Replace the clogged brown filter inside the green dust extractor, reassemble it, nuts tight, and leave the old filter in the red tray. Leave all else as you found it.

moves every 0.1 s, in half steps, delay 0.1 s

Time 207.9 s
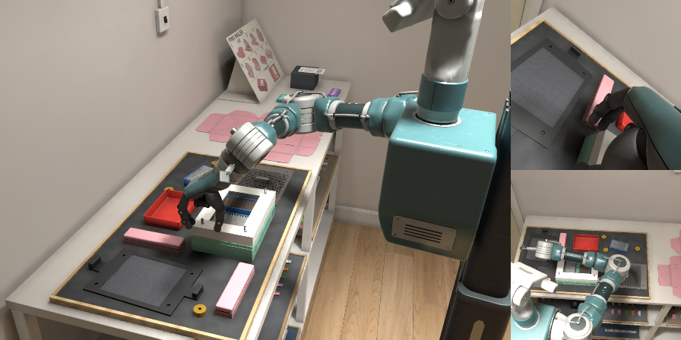C529 R475653480504600498405505529048t515515624i524578625m506578625r490540566l479539560e536615546

R505488605499498496500
R505508605500498494500
R506518591e565500546
R504520571500500497500e551496534
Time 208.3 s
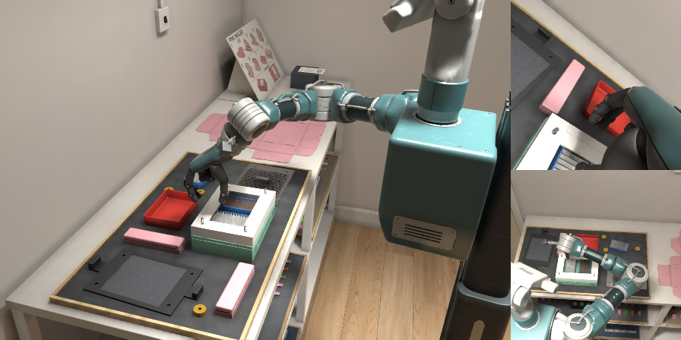C529 R476653502508600498404508528048t515515624i524578625m506578625r490540566l479539560e551614558

R503524547e536504521
R502526526
R500516508
R500506500
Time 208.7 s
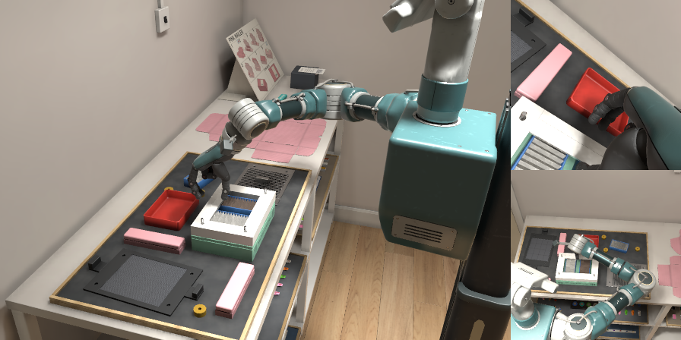C529 R477657509509600497404509528048t515515624i524578625m506578625r490540566l479539560e556614561

hold
hold
R503508497500498500500
R504520499
R503528497
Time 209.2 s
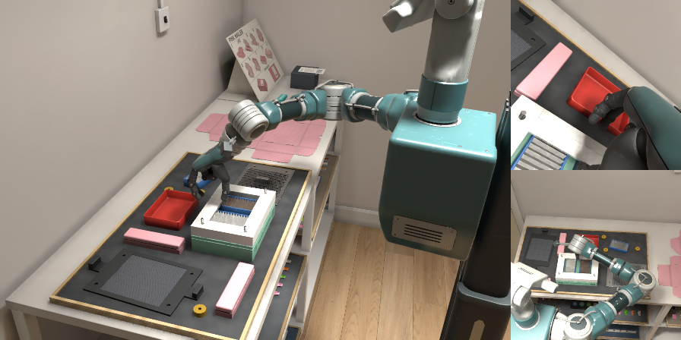C529 R477659509509600497404509527048t515515624i524578625m506578625r490540566l479539560e557616561

R502530496t500503500i500497500m500498500
R502526496t500505500i500499500m500499500
R501520499t500510499i500497500m500497500r500501498l500500498
R501512499t500501500i500499500m500499500r500500501l501500500
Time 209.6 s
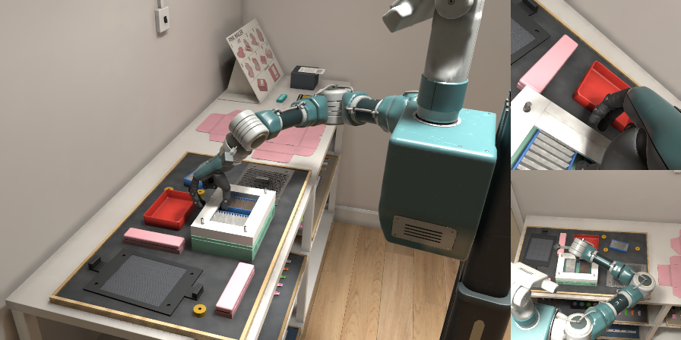C529 R477665509509600497404509527043t516519624i524577625m506577625r490540566l479539560e557619561

Rr500500501
Rl500500501
Rt500502500i500498500m500498500
Rt500505500i500496500m500495500
